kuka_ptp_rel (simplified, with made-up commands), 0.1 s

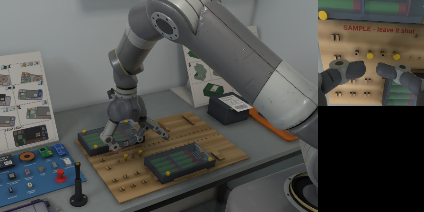R joints -50 50 -45 99 26 59 59, 602 164 64, 0 -4 -100, 4 -100 4, 14, tips 0 -20 158, 30 122 159, 0 18 160, -30 124 157. Torso joints 757. Camera -261 594 720, 75 -47 -47, -49 -87 7

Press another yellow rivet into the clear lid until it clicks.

GRIP(13.7)
SET_index({index_x 0.0, index_y 1.3, index_z -1.4})
